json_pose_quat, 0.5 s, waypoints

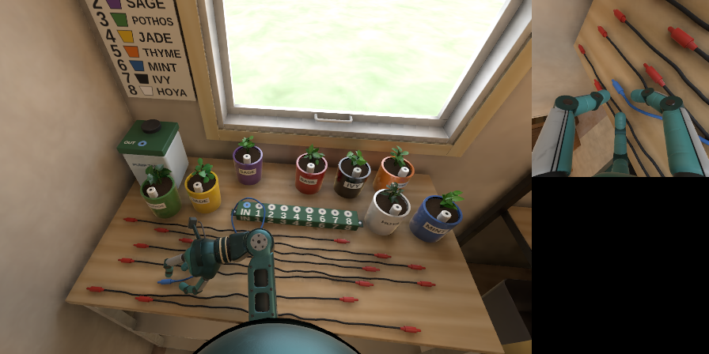R 334 258 45, -17 67 -72, 16 -70 -69, 37, tips 0 -26 152, 23 13 153, -23 14 153. Base. Head 6 48. Camera 108 9 712, 66 7 -75, 11 -99 0
{"arm": {"position": [0.334, 0.258, 0.045], "rotation": [0.372, -0.921, -0.106, 0.048], "gripper": 0.037, "thumb": [0.000, -0.026, 0.152], "index": [0.023, 0.013, 0.153], "middle": [-0.023, 0.014, 0.153]}, "base": [0.000, 0.000, 0.000], "head": [0.113, 0.845]}

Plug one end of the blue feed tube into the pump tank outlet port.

{"arm": {"position": [0.325, 0.286, 0.026], "rotation": [0.373, -0.927, -0.036, 0.016], "gripper": 0.011, "thumb": [0.000, -0.013, 0.147], "index": [0.007, 0.004, 0.145], "middle": [-0.006, 0.003, 0.145]}}
